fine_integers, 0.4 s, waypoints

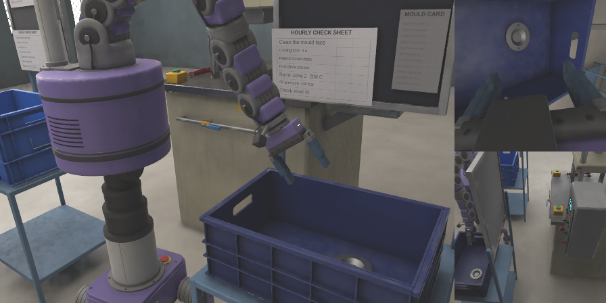R 40 -591 870, 1 -57 -82, 0 -82 57, 94. Base. Camera -811 -838 1278, 81 45 -37, 46 -89 -6
3963,-59083,87014,25355,94,154,9383,0,0,0

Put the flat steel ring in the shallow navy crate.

done
